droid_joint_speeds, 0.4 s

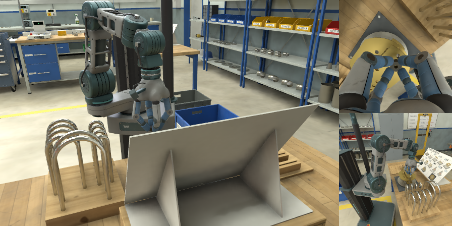R joints 44 -88 9 103 0 69 -155, 437 127 195, 0 0 -100, -95 -32 0, 19, tips 0 -19 157, 20 0 157, 0 20 157, -18 0 157. Torso joints 573. Base. Camera 1240 204 561, -93 -3 -37, -2 100 -2

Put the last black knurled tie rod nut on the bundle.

[0.03, 0.03, 0.00, 0.02, 0.00, -0.02, -0.13, 0.97, 0.000, 0.000, 0.000, 0.000, 0.000, 0.000, 0.000, -0.003, -0.002, 0.000, 0.000, 0.000, 0.000, 0.000, 0.000, 0.000]
